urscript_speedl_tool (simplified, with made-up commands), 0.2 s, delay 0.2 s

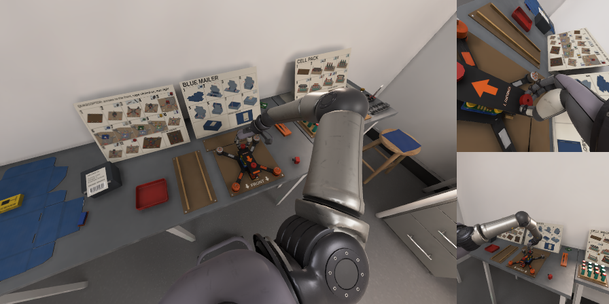R 69 594 453, 0 100 1, -100 0 5, 17, tips 13 22 104, 21 52 105, 5 50 105, -8 36 47. Base. Head -22 55. Camera 666, 0 82 57, 100 0 0

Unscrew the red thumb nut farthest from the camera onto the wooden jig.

speedl(in_tool([0.001, -0.003, 0.000, 0.01, -0.01, -2.19]), a=5)
rq_move(248)
set_thumb([0.000, 0.000, 0.000])
set_index([0.000, 0.000, 0.000])
set_middle([0.000, 0.000, 0.000])
set_ring([0.000, 0.000, 0.000])
set_base([0.000, 0.000, 0.00])
set_head([0.00, 0.00])
